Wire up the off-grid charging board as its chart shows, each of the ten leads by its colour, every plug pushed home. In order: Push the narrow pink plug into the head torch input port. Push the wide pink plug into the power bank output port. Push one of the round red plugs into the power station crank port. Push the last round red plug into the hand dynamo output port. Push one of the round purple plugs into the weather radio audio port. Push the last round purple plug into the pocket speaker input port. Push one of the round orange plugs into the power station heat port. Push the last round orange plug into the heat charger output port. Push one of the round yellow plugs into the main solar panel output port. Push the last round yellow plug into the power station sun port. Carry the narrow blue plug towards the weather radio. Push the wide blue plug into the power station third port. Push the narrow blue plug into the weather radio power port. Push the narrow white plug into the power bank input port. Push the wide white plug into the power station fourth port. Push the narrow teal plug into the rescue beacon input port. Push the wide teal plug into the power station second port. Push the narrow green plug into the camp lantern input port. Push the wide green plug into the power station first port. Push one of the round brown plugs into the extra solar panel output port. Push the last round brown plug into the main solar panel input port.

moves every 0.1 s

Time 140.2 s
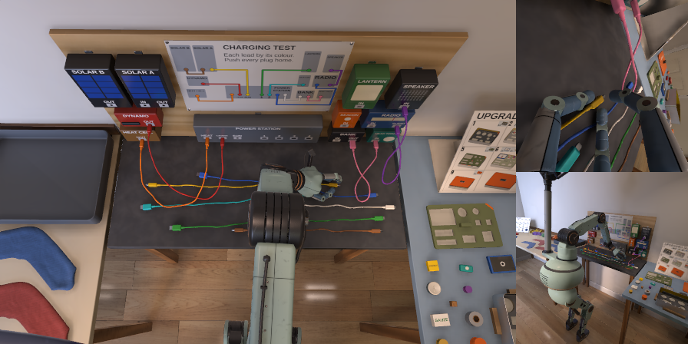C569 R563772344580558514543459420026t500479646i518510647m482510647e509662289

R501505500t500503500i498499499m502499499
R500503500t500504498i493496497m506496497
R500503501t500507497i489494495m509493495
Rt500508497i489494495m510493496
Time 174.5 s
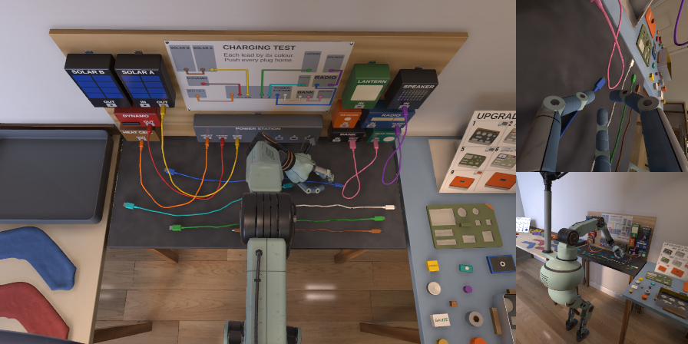C569 R556768345579558482509460409026t500479647i518511646m482511646e505672292

R529504498500494500500
R528506498500494500500
R517507499
R509509499
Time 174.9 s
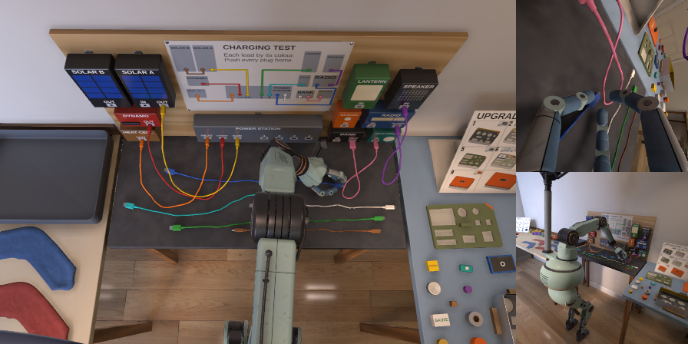C569 R566771344580558487515460410026t500479647i518511646m482511646e511671292

R504511500500499500500t500505500i496497500m504497500
R501509500i492495500m508495500
R500505500t500505500i496498500m504497500
Rt500505500i496498500m504497500
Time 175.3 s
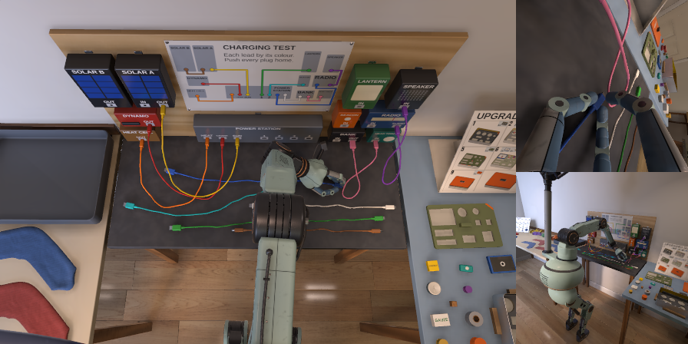C569 R567774344580558488516460410015t500484647i513508646m486508647e511674292

Rt500502499i498499499m502498499
Rt500504498i494497497m507495496
Rt500506496i492495495m510493494
R500496500t500503498i497498498m505496497
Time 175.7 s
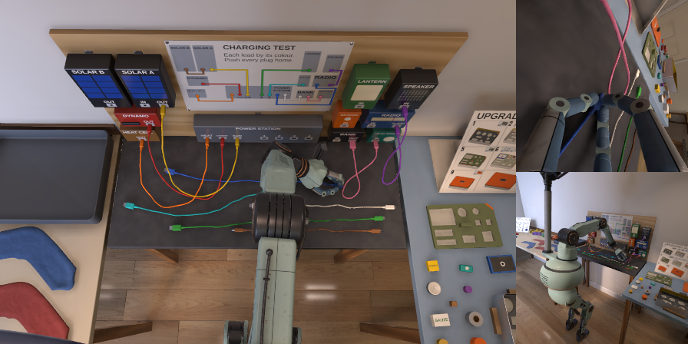C569 R567774344580558488516460410008t500485646i507504643m489509646e511674292

R500493501t500502499i501500501m502496499
R501494505m501495499
R502498509500499500500i502501501
R501503507
